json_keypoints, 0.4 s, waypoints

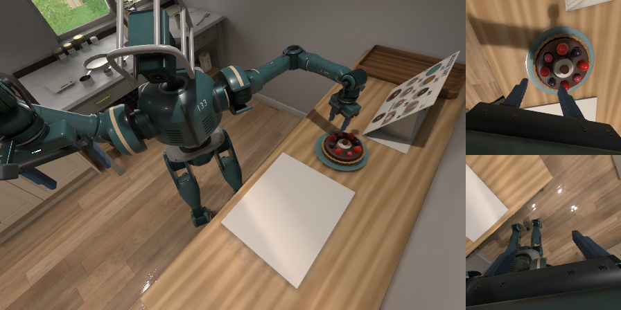R 311 -277 470, 0 0 -100, 0 -100 0, 110. L 257 574 154, 0 1 -100, 100 1 0, 60. Base. Camera 698 -22 833, -58 16 -80, 40 91 -11
{"right": {"points": [311.0, -276.7, 589.6, 310.8, -211.7, 469.6, 310.9, -341.7, 469.6]}, "left": {"points": [256.2, 573.3, 273.7, 296.7, 574.8, 153.8, 216.5, 573.8, 153.5]}, "base": [0.0, 0.0, 0.000]}

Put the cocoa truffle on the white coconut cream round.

{"right": {"points": [310.8, -277.0, 589.4, 310.7, -211.9, 469.4, 310.8, -341.9, 469.3]}, "left": {"points": [195.2, 545.6, 281.8, 235.1, 546.6, 161.7, 154.9, 545.5, 161.8]}, "base": [-0.1, 0.1, 0.000]}
